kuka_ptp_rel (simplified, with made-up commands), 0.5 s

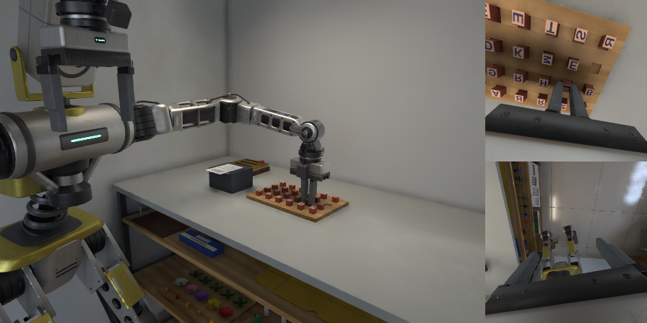R joints 151 36 -108 104 -39 99 -116, 313 -135 336, 0 0 -100, 0 -100 0, 110. L joints 102 64 -113 75 -82 80 80, 479 459 33, 0 0 -100, 95 -32 0, 15. Torso joints 293. Base. Camera 724 -478 396, -43 87 -25, 89 45 0

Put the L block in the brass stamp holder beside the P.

L: PTP_REL {A1 5.76, A2 5.60, A3 2.08, A4 2.79, A5 -1.57, A6 7.38, A7 -8.43}
L: GRIP(0.0)
